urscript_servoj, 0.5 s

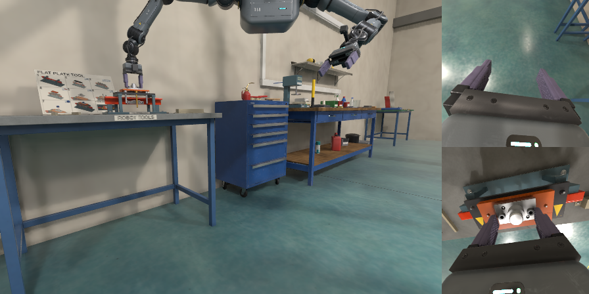R joints -12 101 -71 72 -7 29 45, 93 -783 1022, 0 0 -100, -71 70 0, 74. L joints 17 57 -53 104 -18 -8 -141, 477 187 1028, 53 -58 -62, -80 -59 -12, 94. Torso joints 655. Base. Camera 1381 -194 869, -99 -6 -16, -6 100 -1
servoj([-0.2141, 1.7659, -1.2415, 1.2576, -0.1246, 0.5038, 0.7845]) # right
rq_move(55) # right
servoj([0.2981, 1.0001, -0.9204, 1.8213, -0.3215, -0.1476, -2.4618]) # left
rq_move(0) # left
set_torso([0.655])
set_base([0.000, 0.000, 0.0000])

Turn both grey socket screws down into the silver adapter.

servoj([-0.2075, 1.7545, -1.3274, 1.2190, -0.0310, 0.5313, 0.8125]) # right
rq_move(56) # right
servoj([0.2987, 1.0008, -0.9200, 1.8210, -0.3222, -0.1467, -2.4615]) # left
set_base([0.000, 0.000, 0.0006])
